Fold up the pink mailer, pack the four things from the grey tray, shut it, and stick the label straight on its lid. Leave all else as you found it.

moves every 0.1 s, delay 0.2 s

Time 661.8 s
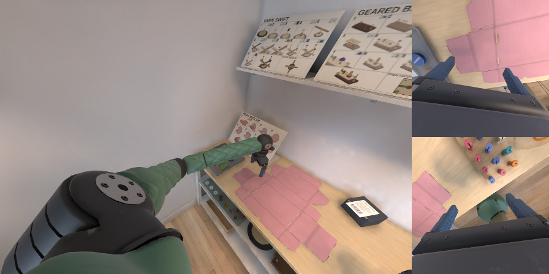C535 R642652263500600500518500402110e670560145 L577671409500600500518500402110e456638380 E544535

E425532
E397543
E386548
E396544
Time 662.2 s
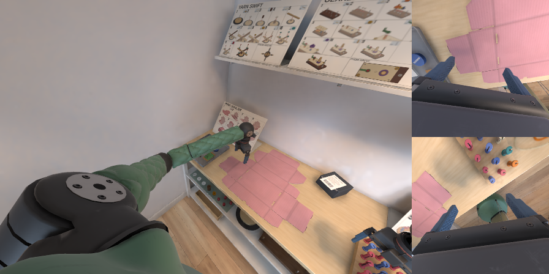C540 R634651289500600500535500406110e683558179 L544669422500600500535500407110e430636371 E534540

E425531
hold
hold
hold
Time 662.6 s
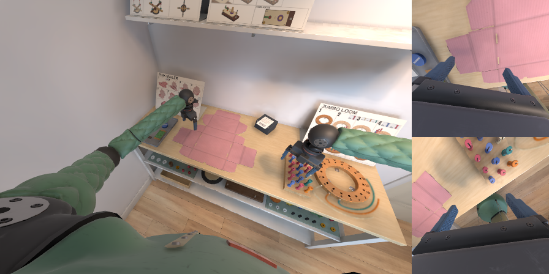C550 R600648341500600500570500428110e689556260 L465666427500600500570500428110e381634335 E510549

hold
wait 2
R497499502500499500484 L502499501500499500460
R488505520500496499500 L520502511500491500460
R479511539500493499467 L539506522500483500460
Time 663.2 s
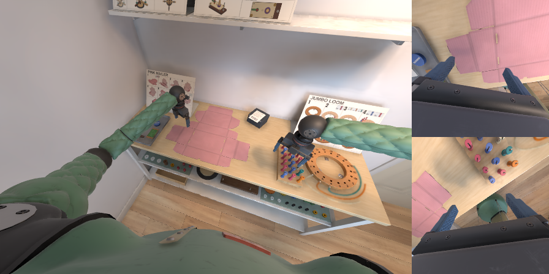C551 R596648345500600500572500431110e688555267 L457666425500600500573500431110e377633330 E508550

R474515551499492499500e474507565 L550509528500479500460
R473515553499491499476 L551510529501478500460
R472513551500491499500 L544518524501480500460
R471512548500491499484 L535528518501484500470
